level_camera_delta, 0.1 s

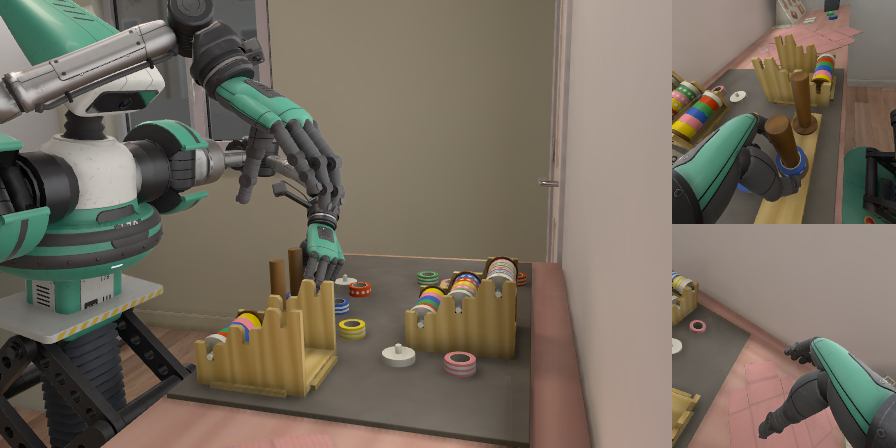R -59 102 662, 0 100 0, 91 0 -41, 96, tips 15 -12 123, 21 106 124, 4 106 125, -13 107 122, -28 104 102. L -81 353 1083, -38 92 -13, -33 0 94, 45, tips 15 -15 124, 23 -75 125, 7 -75 125, -9 -40 62, -21 -39 56. Base. Camera 1260, -1 20 98, 100 4 0

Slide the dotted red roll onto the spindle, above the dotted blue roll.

R500500500 L523490519500511499514t500507500i501491500m500490500r500500501l500500501 B500500500
